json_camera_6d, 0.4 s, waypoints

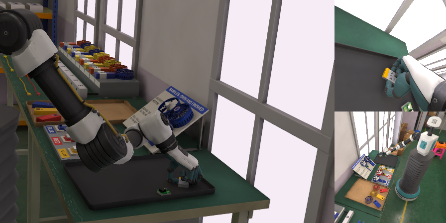R 51 232 1531, -9 96 28, 100 10 -2, 16, tips 17 24 106, 17 67 107, 7 43 72, -10 40 64, -21 39 58. Base. Camera 645, 9 -96 -28
{"arm": {"position": [0.051, 0.232, 1.531], "rotation": [0.045, -0.280, 0.959, 0.995, 0.096, -0.019], "gripper": 0.016, "thumb": [0.017, 0.024, 0.106], "index": [0.017, 0.067, 0.107], "middle": [0.007, 0.043, 0.072], "ring": [-0.010, 0.040, 0.064], "little": [-0.021, 0.039, 0.058]}, "base": [0.000, 0.000, 0.000]}

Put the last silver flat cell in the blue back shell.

{"arm": {"position": [0.049, 0.197, 1.528], "rotation": [0.120, -0.271, 0.955, 0.989, 0.120, -0.090], "gripper": 0.000, "thumb": [0.017, 0.028, 0.105], "index": [0.018, 0.062, 0.106], "middle": [0.007, 0.043, 0.068], "ring": [-0.010, 0.040, 0.061], "little": [-0.020, 0.040, 0.055]}, "base": [0.000, 0.000, 0.000]}
